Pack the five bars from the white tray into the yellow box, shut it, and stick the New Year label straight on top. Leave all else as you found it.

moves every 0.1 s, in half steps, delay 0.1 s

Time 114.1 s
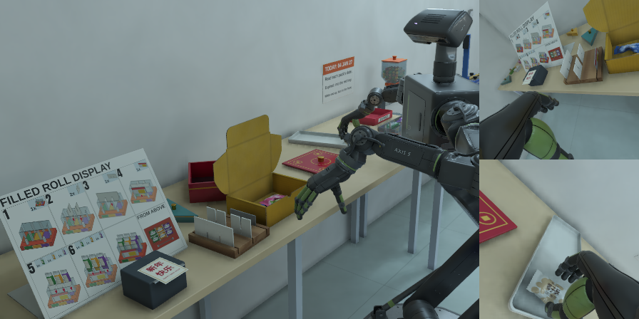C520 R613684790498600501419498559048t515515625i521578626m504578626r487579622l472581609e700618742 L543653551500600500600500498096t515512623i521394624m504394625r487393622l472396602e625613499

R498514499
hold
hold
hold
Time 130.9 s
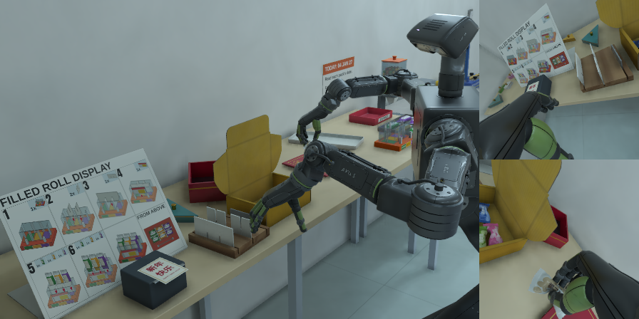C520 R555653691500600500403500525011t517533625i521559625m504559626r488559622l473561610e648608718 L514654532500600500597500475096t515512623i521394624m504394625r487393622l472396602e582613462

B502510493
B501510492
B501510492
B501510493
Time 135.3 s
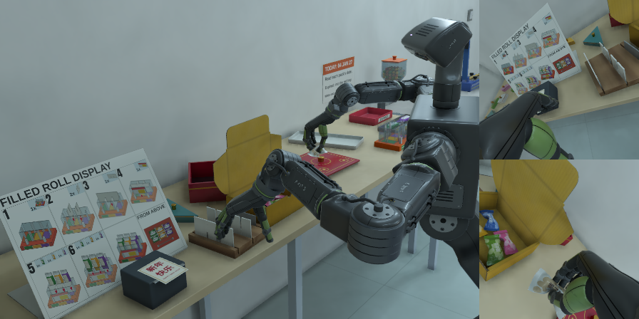C520 R559654674500600500408500540011t517533625i521559625m504559626r488559622l473561610e655608688 L493654524500600500592500460096t515512623i521394624m504394625r487393622l472396602e550613445

B502510493
B501510492
B501510493
B501510493
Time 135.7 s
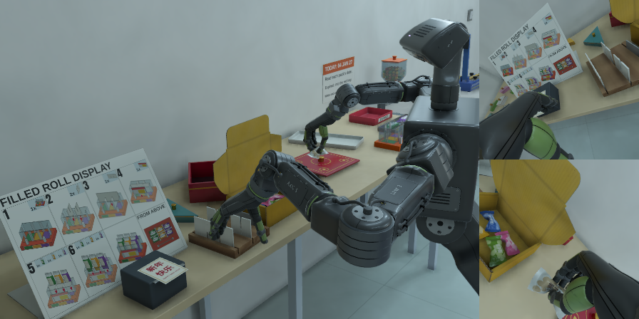C520 R559654672500600500409500542011t517533625i521559625m504559626r488559622l473561610e655608683 L490654523500600500591500458096t515512623i521394624m504394625r487393622l472396602e545613442

B502509494
B502508494
B501506496
B500505496
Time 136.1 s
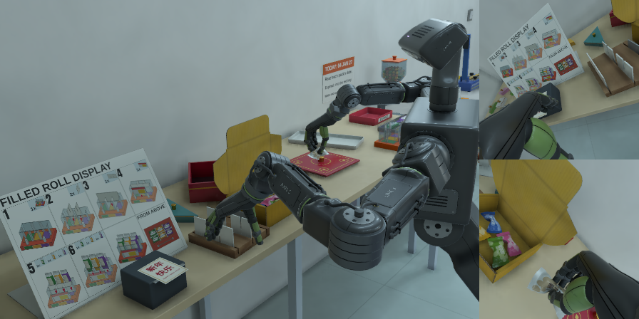C520 R559653670500600500410500543011t517533625i521559625m504559626r488559622l473561610e656608679 L487654522500600500590500456096t515512623i521394624m504394625r487393622l472396602e541613441

B500504497
B500503498
hold
B501501500
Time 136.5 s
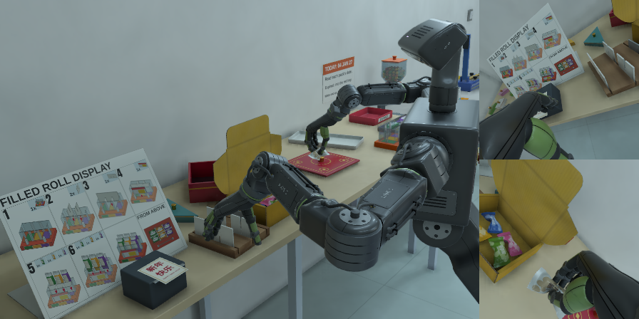C520 R559653669500600500410500544011t517533625i521559625m504559626r488559622l473561610e656608677 L486654522500600500590500456096t515512623i521394624m504394625r487393622l472396602e539613440

B501502499
B501503497
B500505496
B501507496
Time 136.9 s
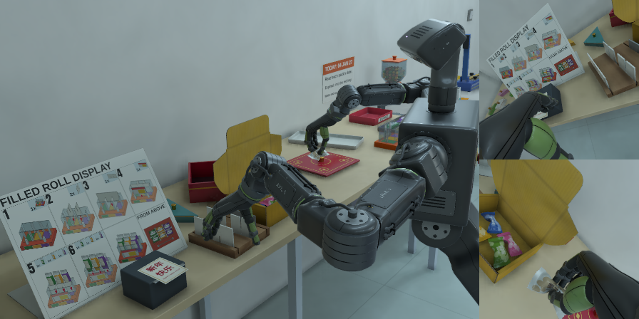C520 R559654669500600500410500544011t517533625i521559625m504559626r488559622l473561610e656608677 L486654522500600500589500455096t515512623i521394624m504394625r487393622l472396602e538613440

B501508495
B501508494
B501509493
B502510493
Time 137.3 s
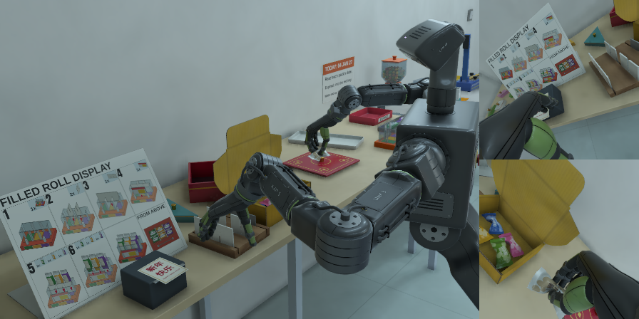C520 R559653667500600500411500546011t517533625i521559625m504559626r488559622l473561610e656608674 L483654521500600500589500454096t515512623i521394624m504394625r487393622l472396602e535613438

B502510493
B501510493
B501510493
B501510493
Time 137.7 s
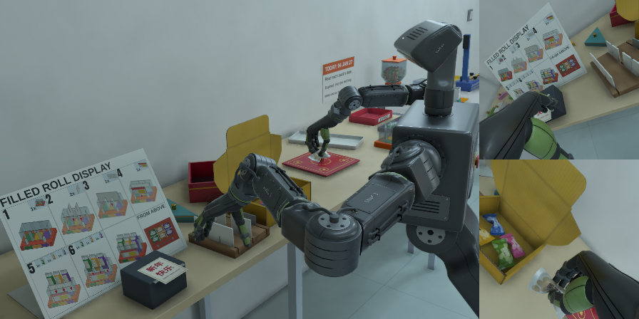C520 R559654664500600500412500548011t517533625i521559625m504559626r488559622l473561610e656608668 L480654520500600500588500452096t515512623i521394624m504394625r487393622l472396602e529613436

B502509493
B501509494
B501508495
B501506496
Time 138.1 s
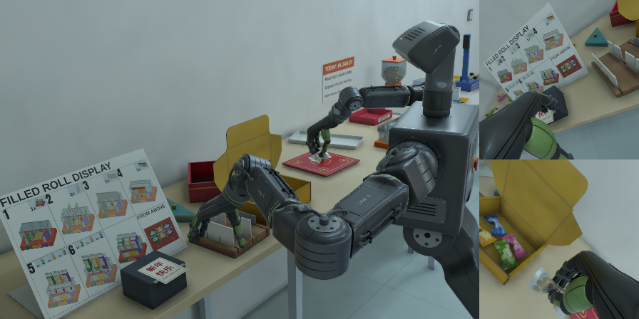C520 R559654663500600500413500549011t517533625i521559625m504559626r488559622l473561610e656608665 L478654520500600500587500450096t515512623i521394624m504394625r487393622l472396602e525613435

B501505496
B501504497
hold
hold
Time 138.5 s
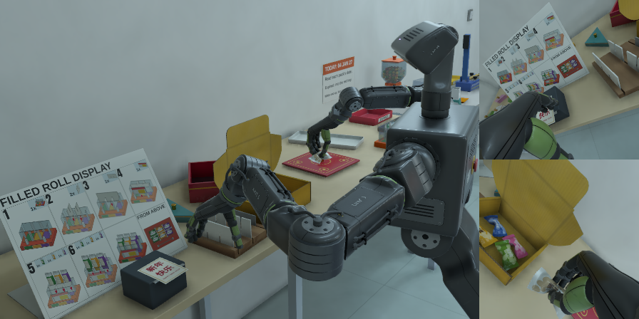C520 R559653661500600500414500550011t517533625i521559625m504559626r488559622l473561610e656608663 L476654520500600500586500449096t515512623i521394624m504394625r487393622l472396602e523613434

B500502499
B500505497
B501507495
B501508494
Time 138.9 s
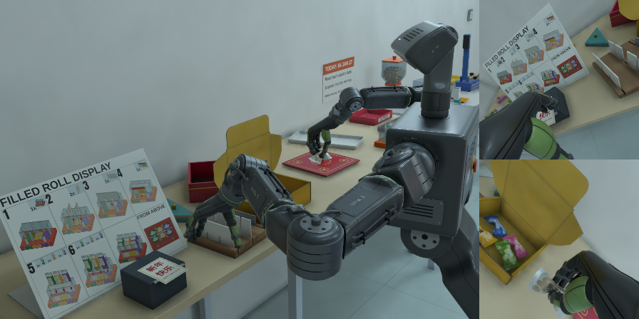C520 R559654661500600500414500551011t517533625i521559625m504559626r488559622l473561610e656608662 L476653520500600500586500449096t515512623i521394624m504394625r487393622l472396602e522613434

B501509494
B501509494
B501507495
B501504497
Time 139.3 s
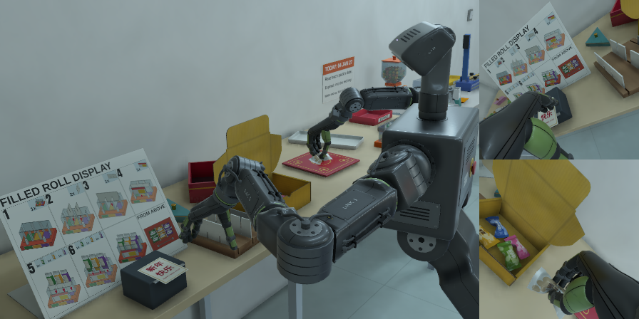C520 R559653658500600500415500552011t517533625i521559625m504559626r488559622l473561610e656608657 L472654519500600500585500447096t515512623i521394624m504394625r487393622l472396602e517613432

hold
hold
hold
hold
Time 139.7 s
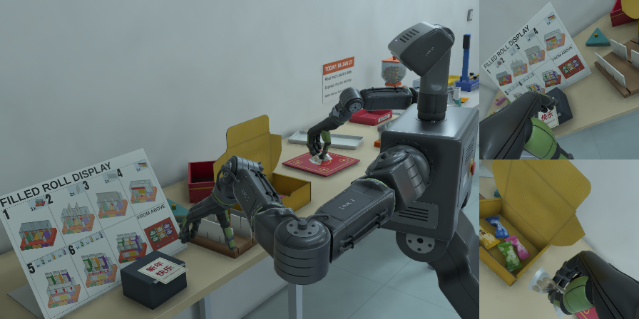C520 R559654659500600500415500553011t517533625i521559625m504559626r488559622l473561610e656608657 L472654519500600500585500447096t515512623i521394624m504394625r487393622l472396602e516613432

hold
R486500489500502500500
R464504478500504500500
R433510463500506500500
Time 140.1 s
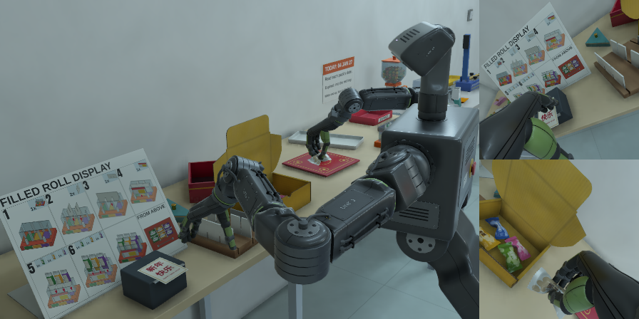C520 R557654657500600500415500553011t517533625i521559625m504559626r488559622l473561610e655608657 L472653519500600500585500447096t515512623i521394624m504394625r487393622l472396602e516613432

R409514449500508500500
R394514440500510500500
R387516435500510500500e356506504
R388518433500510500500
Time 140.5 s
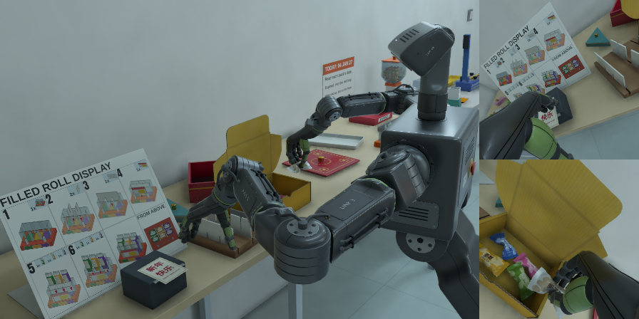C520 R537657646500600500419500559011t517533625i521559625m504559626r488559622l473561610e632610662 L472654519500600500585500447096t515512623i521394624m504394625r487393622l472396602e516613432

R394520438500510500500
R416534448499510502500
R440550464
R469564481501502503500
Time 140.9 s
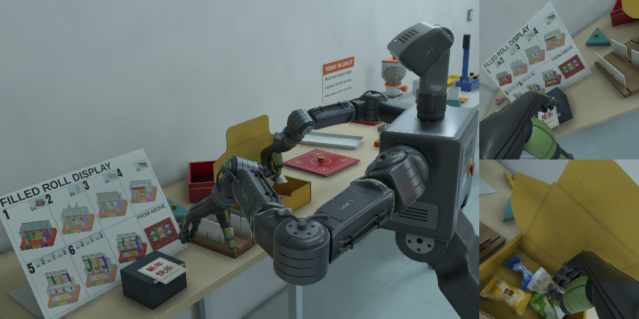C520 R516664634501600500423501564011t517533625i521559625m504559626r488559622l473561610e604613658 L472654519500600500585500447096t515512623i521394624m504394625r487393622l472396602e516613432

R492570494e485530490
R502560501500502500500
R502544501
R502526501
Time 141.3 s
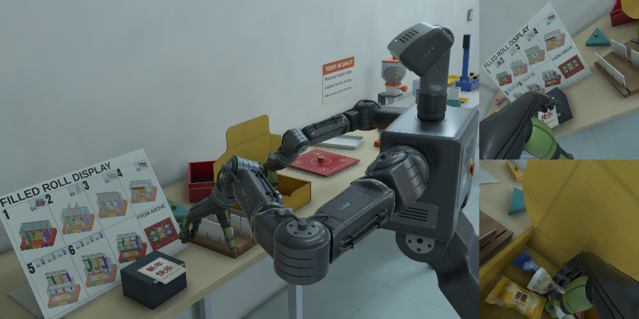C520 R513678633501600500424501565011t517533625i521559625m504559626r488559622l473561610e599619655 L472654519500600500585500447096t515512623i521394624m504394625r487393622l472396602e517613432

R504514502
R504504502
hold
hold
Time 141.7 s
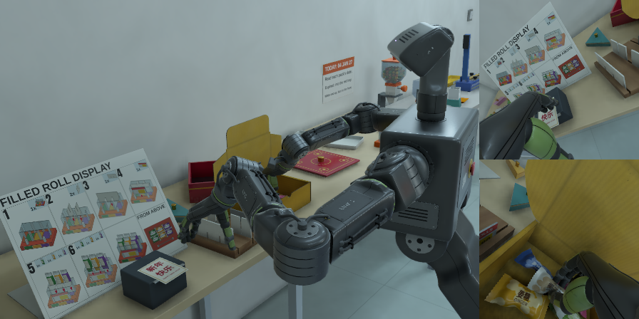C520 R513681633500600500424500565011t517533625i521559625m504559626r488559622l473561610e599621655 L472654519500600500585500447096t515512623i521394624m504394625r487393622l472396602e517613432

hold
hold
hold
R504496502
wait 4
Rt498489499i500512500m500512499r500508499l499513500
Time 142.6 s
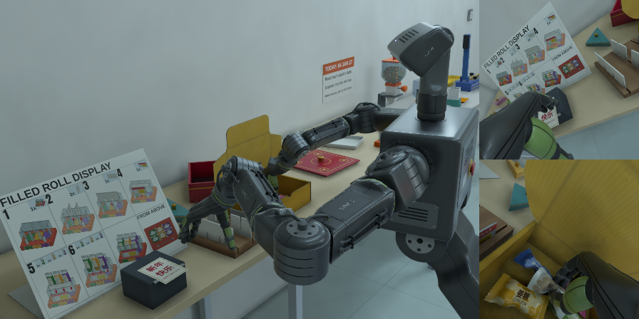C520 R513681633500600500424500565011t517533625i521559625m504559626r488559622l473561610e599621655 L472654519500600500585500447096t515512623i521394624m504394625r487393622l472396602e516613432

Rt497485499i500514500m500514499r500515500
Rr500513500l500511500
Rt499495500l501505499
hold
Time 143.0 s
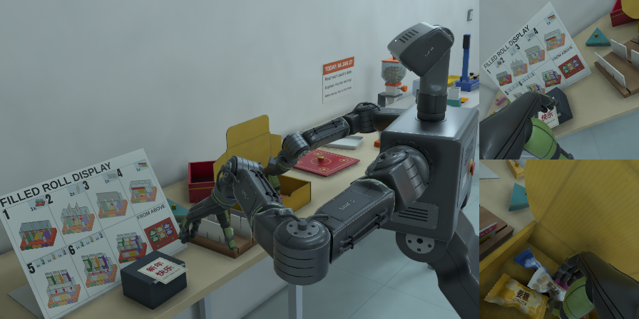C520 R513681633500600500424500565038t514519624i521573625m504572625r488573622l472574610e599621655 L472654519500600500585500447096t515512623i521394624m504394625r487393622l472396602e516613432

hold
Rl500501500
hold
R502490501
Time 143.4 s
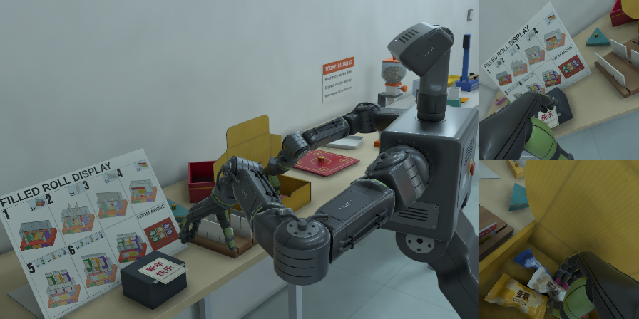C520 R513681633500600500424500565038t515520624i521573625m504573625r488573622l473575609e599621655 L472654519500600500585500447096t515512623i521394624m504394625r487393622l472396602e516613432

R502476501
R504450502
R506422501e504462506
R518404509498500504500e519454511
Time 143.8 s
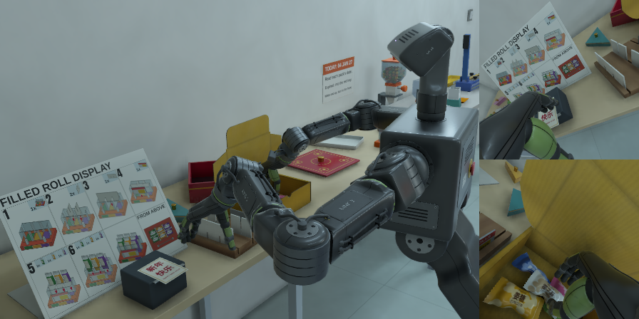C520 R513673633500600500424500565038t515520624i521573625m504573625r488573622l473576609e599619655 L472654519500600500585500447096t515512623i521394624m504394625r487393622l472396602e516613432

R533400523496498505500e544456519
R553410537493500505500e570464525
R569420546490500506500e588470525
R566438543492500507500
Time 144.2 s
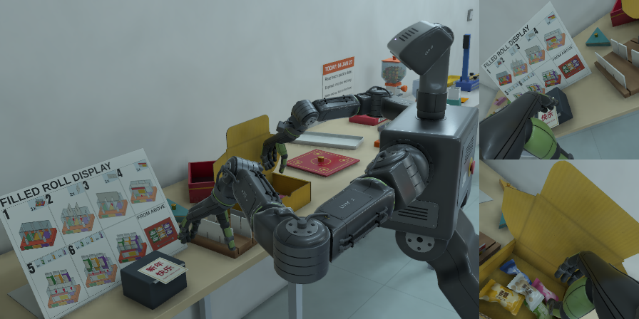C520 R521654639496600496424500565038t515520624i521573625m504573625r488573622l473576609e608610659 L472654519500600500585500447096t515512623i521394624m504394625r487393622l472396602e517613432

R545458531493500505500
R523478516
R508490506
R502498501500500500500
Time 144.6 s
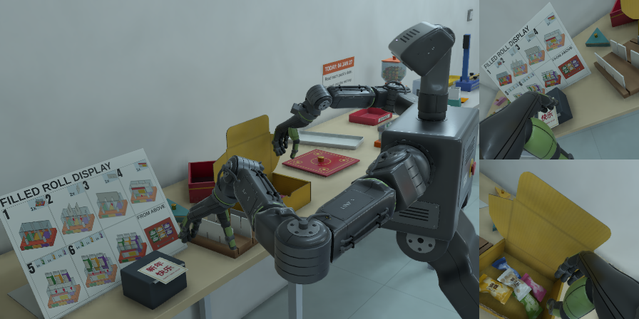C520 R529646644493599492424500565038t515520624i521573625m504573625r488573622l473576609e622607661 L472654519500600500585500447096t515512623i521394624m504394625r487393622l472396602e516613432

hold
hold
hold
hold
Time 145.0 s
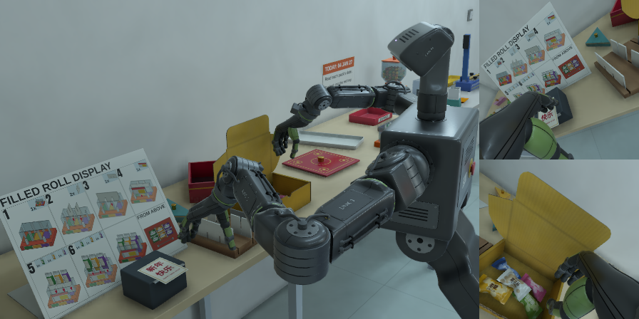C520 R529646644493599492424500565038t515520624i521573625m504573625r488573622l473576609e622607661 L472654519500600500585500447096t515512623i521394624m504394625r487393622l472396602e516613432

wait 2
R510492511499500502500t500505500i500495500m500496500r500495500l500495500 L506494516t500489501i500511501m500512500r500512500l500509504
R521482530496500505500 L510490538503502499500
R532470558492500507500i500495500m500496500r500495500l500495500 L519484571504504497500t500487501i500513501m500512500r500511500
R537462580489500510500t500504500i500496500m500496500r500496500l500496500 L525480596506504496500t500488500i500511500m500512500r500512500l501507503
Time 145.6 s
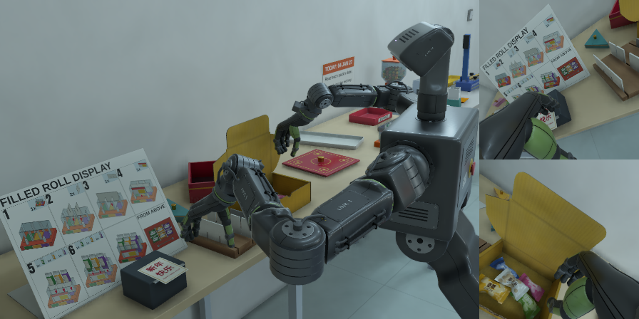C520 R531644647492599491424500565031t515523624i521569625m504570625r488569622l473572609e626607662 L473653523501600501585500447085t515504624i521404626m504403625r488403622l472403606e514615435

R522460597485498513500 L528478613506506496500t500488500i500511500m500512500r500512500l501518503
R501464605484498515500m500499500r500499500 L529476620507506495500t500488500i500510500m500512500r500512500l501520503
R476472601483500516500t501507499i500496499m500499500 L529476623507506495500t500489500i500511500m500512500r500512500e447512614
R464480589484500515500t500501500i500498500 L528476622507506495500t500490500i500512500m500512500r500512500l500511500e457506612
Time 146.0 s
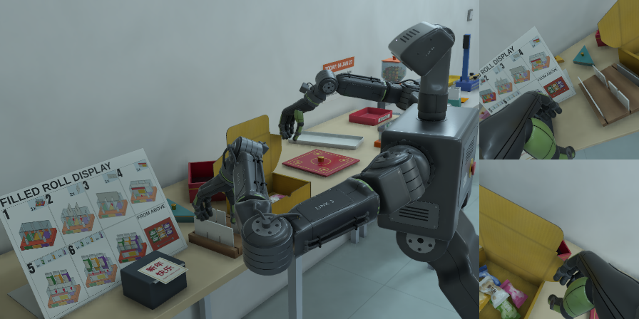C520 R534637666484597480423500564024t515527624i521566625m504566625r488566622l472568609e636607661 L479649546504600505582499443058t515490624i521417626m504417625r488416622l473420609e501621454

R470486563489500510500t501506499i500496499m500498500 L527476619508506497500t500491500i500512500m500512500r500512500l500505500e468504613
R482492538493502505500t500498500i500502500m500499500 L529476619508506497500t500491500m500507500l500503500e477500613
R493494514498502504500 L530474617509506495500t500491500i500506500m500505500r500505500l500503500
Rt499497501i500503501 L528474618507506495500t500499499i500503499m500502499r500504500
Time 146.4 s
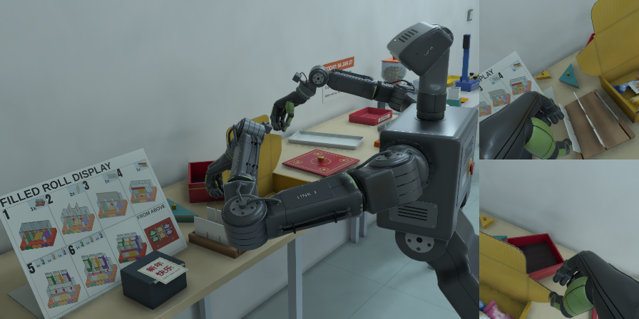C520 R527634681476593471424501565018t515531624i521563625m504565625r488566622l472568609e630608662 L486643576509599510579499439031t515477625i521431626m504431625r488431622l473429610e493621485

R502496496 L524476616509506495500t500495498i500507498m500504499
L517476612509506495500t500498500i500502500m500501500
L487478596512504493500t500492499i500504500m500501500
L454476578516502490500t501489498i500504499m500502499
